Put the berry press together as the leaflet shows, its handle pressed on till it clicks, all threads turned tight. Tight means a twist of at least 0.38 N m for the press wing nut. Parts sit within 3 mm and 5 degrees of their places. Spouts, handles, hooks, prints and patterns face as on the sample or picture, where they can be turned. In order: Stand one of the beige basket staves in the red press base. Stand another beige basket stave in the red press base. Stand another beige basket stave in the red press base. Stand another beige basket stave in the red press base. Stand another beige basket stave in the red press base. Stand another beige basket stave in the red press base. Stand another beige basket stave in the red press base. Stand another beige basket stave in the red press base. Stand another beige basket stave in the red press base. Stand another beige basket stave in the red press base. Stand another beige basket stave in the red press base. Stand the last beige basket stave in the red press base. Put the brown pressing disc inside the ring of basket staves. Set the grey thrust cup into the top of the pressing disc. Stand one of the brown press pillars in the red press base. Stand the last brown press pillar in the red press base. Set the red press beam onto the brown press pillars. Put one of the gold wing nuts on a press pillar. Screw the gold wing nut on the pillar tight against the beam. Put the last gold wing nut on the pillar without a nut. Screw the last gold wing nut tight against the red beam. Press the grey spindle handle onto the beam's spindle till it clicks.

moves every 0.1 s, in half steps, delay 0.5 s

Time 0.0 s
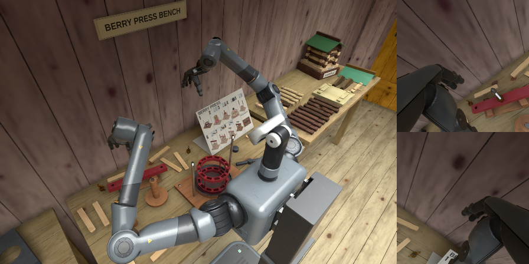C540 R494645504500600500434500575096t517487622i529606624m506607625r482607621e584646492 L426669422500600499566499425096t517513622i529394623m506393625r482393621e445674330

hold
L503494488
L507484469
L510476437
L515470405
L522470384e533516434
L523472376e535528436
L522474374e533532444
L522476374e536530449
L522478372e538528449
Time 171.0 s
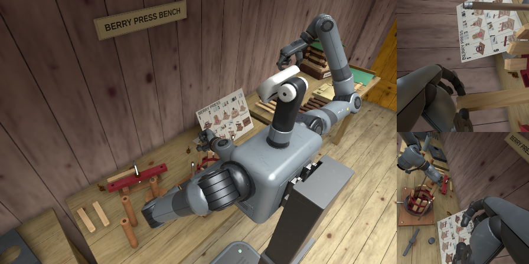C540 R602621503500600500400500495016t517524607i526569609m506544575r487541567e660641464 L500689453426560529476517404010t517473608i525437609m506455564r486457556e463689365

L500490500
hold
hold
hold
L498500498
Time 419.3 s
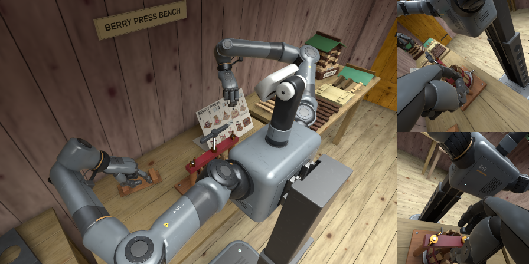C540 R538647479501600499521499402040t517518624i526575625m506575625r487540567e614602490 L443660373500600500411500454000t535432605i530390621m506462573r487464563e472620298

Lr499491498
hold
hold
hold
hold
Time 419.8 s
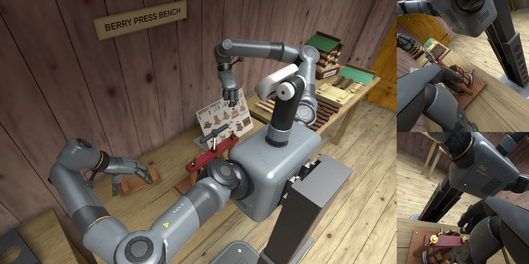C540 R538647479501600499521499402040t517518624i526575625m506575625r487540567e614602490 L443660373500600500411500454096t518510623i529394623m506396625r483401622e472620298

hold
hold
hold
hold
hold
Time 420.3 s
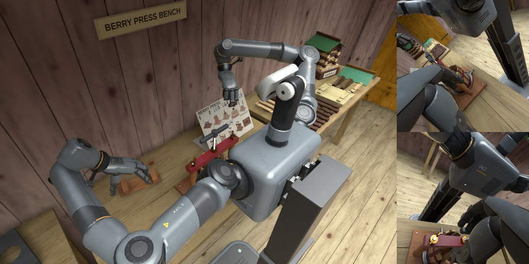C540 R538647479501600499521499402040t517518624i526575625m506575625r487540567e614602490 L443660373500600500411500454096t517513622i529394623m506393625r482393621e472620298

hold
hold
hold
hold
hold
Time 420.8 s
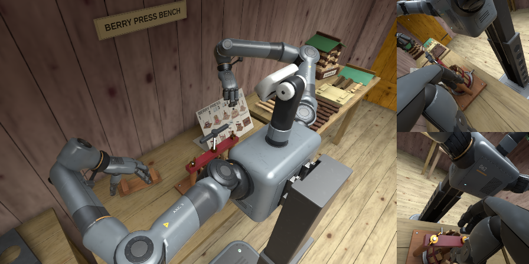C540 R538647479501600499521499402040t517518624i526575625m506575625r487540567e614602490 L443660373500600500411500454096t517513622i529394623m506393625r482393621e472620298

done
